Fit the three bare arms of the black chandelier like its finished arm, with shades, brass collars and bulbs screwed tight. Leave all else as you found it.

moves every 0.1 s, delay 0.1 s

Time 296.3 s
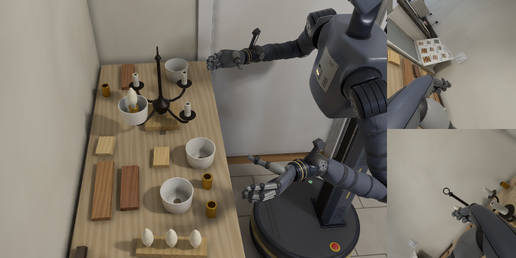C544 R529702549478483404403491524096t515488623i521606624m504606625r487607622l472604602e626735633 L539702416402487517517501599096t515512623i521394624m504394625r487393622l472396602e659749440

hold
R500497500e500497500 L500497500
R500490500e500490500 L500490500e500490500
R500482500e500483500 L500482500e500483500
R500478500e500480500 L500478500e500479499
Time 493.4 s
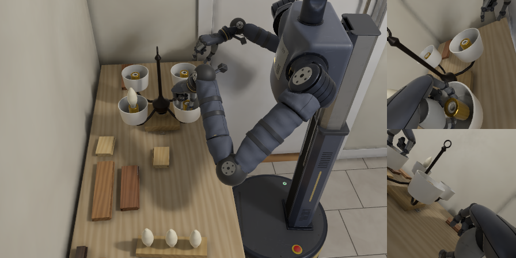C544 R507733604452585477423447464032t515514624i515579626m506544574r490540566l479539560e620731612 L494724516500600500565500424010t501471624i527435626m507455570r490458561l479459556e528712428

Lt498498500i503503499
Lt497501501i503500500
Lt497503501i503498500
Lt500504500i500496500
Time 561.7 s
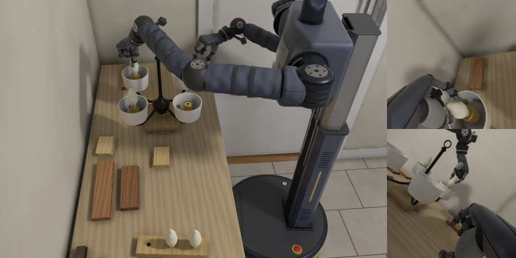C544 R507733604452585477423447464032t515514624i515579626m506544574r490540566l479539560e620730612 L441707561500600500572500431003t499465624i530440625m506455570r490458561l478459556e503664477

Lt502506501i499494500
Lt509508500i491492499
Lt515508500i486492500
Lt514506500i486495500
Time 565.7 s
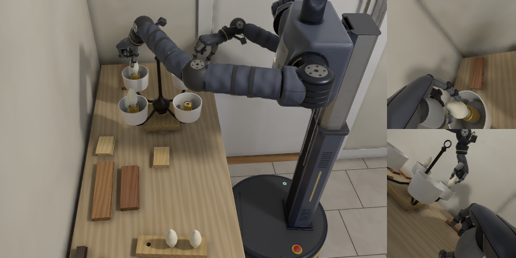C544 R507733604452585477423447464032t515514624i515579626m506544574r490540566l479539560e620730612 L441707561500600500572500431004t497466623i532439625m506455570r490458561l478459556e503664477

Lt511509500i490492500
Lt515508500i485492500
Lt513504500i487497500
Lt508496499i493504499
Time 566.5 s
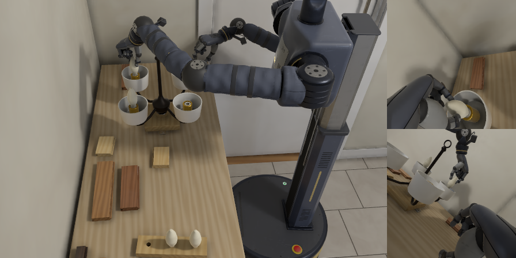C544 R507733604452585477423447464032t515514624i515579626m506544574r490540566l479539560e620730612 L441707561500600500572500431013t514472624i516434625m506455570r490458561l478459556e503664477

Lt498483495i504517495
L500501499t498483496
Lt499482496i504517495
Lt500481496i503518494
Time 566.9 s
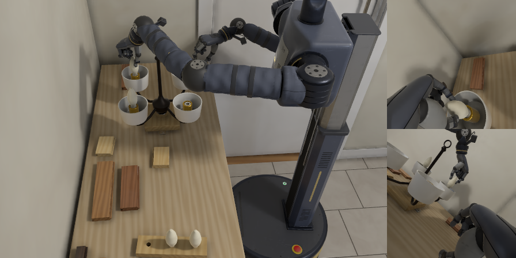C544 R507733604452585477423447464032t515514624i515579626m506544574r490540566l479539560e620730612 L441707561500600500572500431011t508471624i520435625m506455570r490458561l478459556e503664477

Lt501480497i502518495
Lt503481497i500518495
Lt505482497i497518495
Lt498499500i503502500
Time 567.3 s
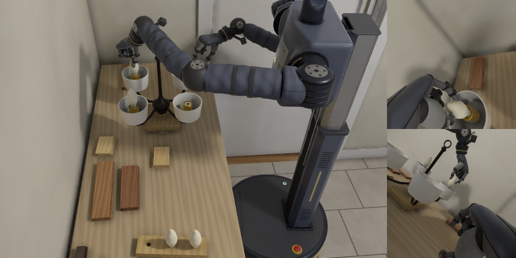C544 R507733604452585477423447464032t515514624i515579626m506544574r490540566l479539560e620730612 L441707561500600500572500431003t501465624i528439625m506455570r490458561l478459556e503664477

Lt496503501i503499500
Lt496504501i503497500
Lt500506500i499495500
Lt508507500i493492500
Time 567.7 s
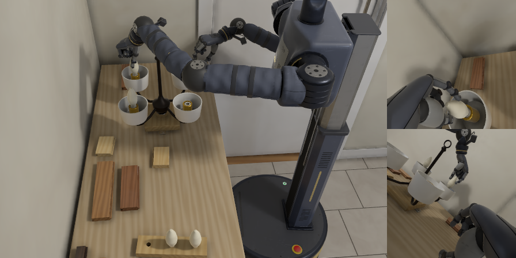C544 R507733604452585477423447464032t515514624i515579626m506544574r490540566l479539560e620730612 L441708561500600500572500431007t496468624i532438625m506455570r490458561l478459556e503664477

Lt514508499i487492499
Lt515507499i486494499
Lt510500499i490501499
Lt506491498i497510499
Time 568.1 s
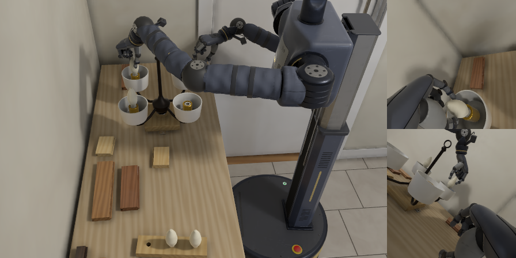C544 R507733604452585477423447464032t515514624i515579626m506544574r490540566l479539560e620730612 L441708561500600500572500431019t512476624i518429624m506455570r490458561l478459556e503664477

Lt503483497i501517497
Lt498483496i502518496
hold
Li503517495
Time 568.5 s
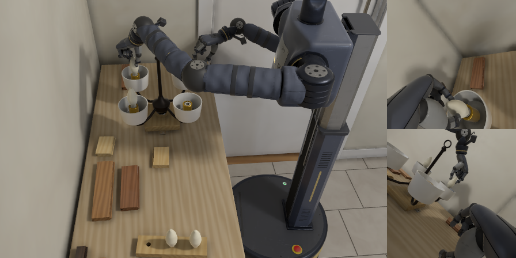C544 R507733604452585477423447464032t515514624i515579626m506544574r490540566l479539560e620730612 L441707561500600500572500431012t513471624i515433625m506455570r490458561l478459556e503664477

Lt498483496i504517495
Lt499482496i505517495
Lt499481496i504518495
Lt501481496i503519494
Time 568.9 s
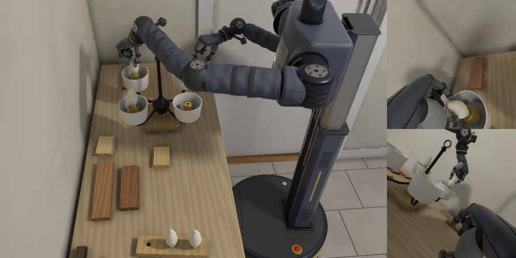C544 R507733604452585477423447464032t515514624i515579626m506544574r490540566l479539560e620730612 L441707561500600500572500431010t507470624i521434625m506455570r490458561l478459556e503664477

Lt502481497
Lt504481497i498518494
Lt497498500i503503500
Lt496501500i504501500
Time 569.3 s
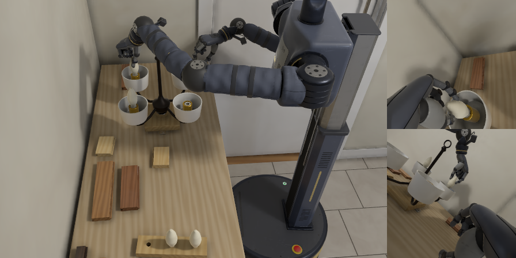C544 R507733604452585477423447464032t515514624i515579626m506544574r490540566l479539560e620730612 L441707561500600500572500431004t501465624i528438625m506455570r490458561l478459556e503664477

Lt495503500i505500500
L500501500t498504500i502498499
Lt504507500i495494500
Lt511509500i488492500
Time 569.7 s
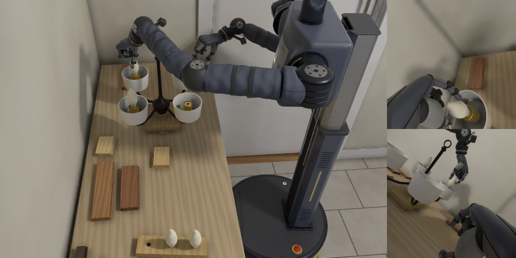C544 R506733604452585477423447464032t515514624i515579626m506544574r490540566l479539560e620730612 L441708561500600500572500431007t497468624i532437625m506455570r490458561l478459556e503664477

Lt516508500i485493500
Lt513503500i489498500
Lt507494499i494506499
Lt503485497i499514497
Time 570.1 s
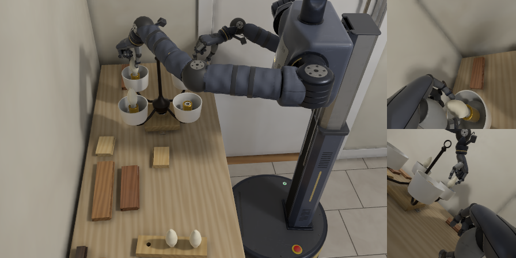C544 R507733604452585477423447464032t515514624i515579626m506544574r490540566l479539560e620730612 L441708561500600500572500431019t514476624i517430625m506455570r490458561l478459556e503664477

Lt502482496i501518496
Lt498484496i502517496
Li503517496
Lt497484496i504517495
Lt498482495i505517494
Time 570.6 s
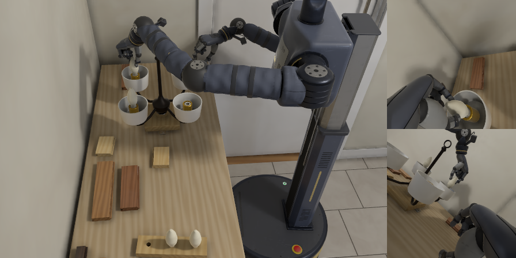C544 R507733604452585477423447464032t515514624i515579626m506544574r490540566l479539560e620730612 L441708561500600500572500431013t513472624i516434625m506455570r490458561l478459556e503664477

Lt497481495i504518494
Lt498480496i504518495
Lt498480496i502519494
Lt499480496i501520494
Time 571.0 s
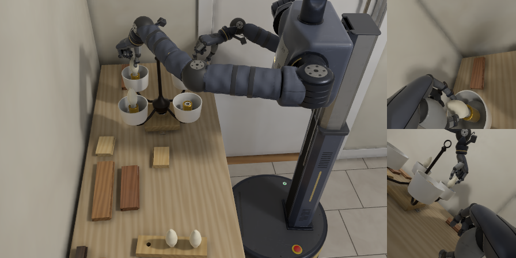C544 R507733604452585477423447464032t515514624i515579626m506544574r490540566l479539560e620730612 L441707561500600500573500431010t509470624i524435626m506455570r490458561l478459556e503664477

Lt500480496
Lt501486498i498513496
Lt496493499i501504499
Lt491499498i504497500
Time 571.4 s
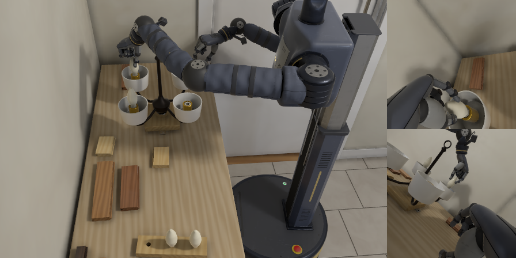C544 R507733604452585477423447464032t515514624i515579626m506544574r490540566l479539560e620730612 L442707561500600500573500431006t506469625i529441624m506455570r490458561l478459556e503664477

Lt491500498i503495500
Lt499505499i498492501
Lt509509500i490491500
Lt515508500i485493500
